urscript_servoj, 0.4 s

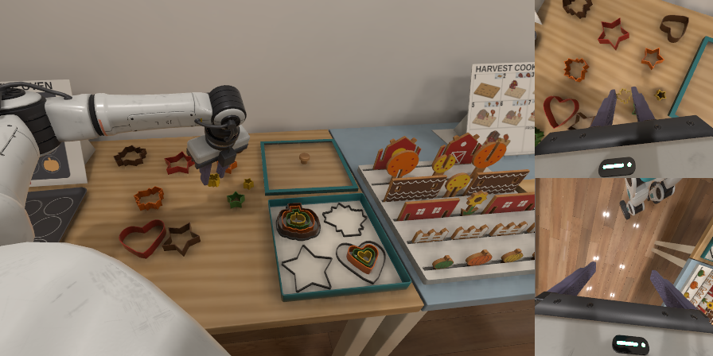R joints 155 78 -118 118 -61 115 -102, 300 -370 324, 0 0 -100, 56 83 0, 128. L joints 77 72 -84 102 -120 93 109, 450 509 87, 8 43 -90, 98 -20 0, 36. Torso joints 400. Base. Head 40 40. Camera 135 55 529, 58 49 -64, 65 -76 0
servoj([2.7017, 1.3566, -2.0558, 2.0565, -1.0627, 2.0105, -1.7858]) # right
rq_move(0) # right
servoj([1.3364, 1.2634, -1.4615, 1.7856, -2.0899, 1.6249, 1.9050]) # left
rq_move(183) # left
set_torso([0.400])
set_base([0.000, 0.000, 0.0000])
set_head([0.7013, 0.6991])

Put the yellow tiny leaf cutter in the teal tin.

servoj([2.7018, 1.3564, -2.0556, 2.0546, -1.0619, 2.0111, -1.7869]) # right
servoj([1.3684, 0.9993, -1.4753, 1.7643, -2.1171, 1.6670, 1.8970]) # left
rq_move(199) # left
set_base([0.000, 0.000, -0.0003])
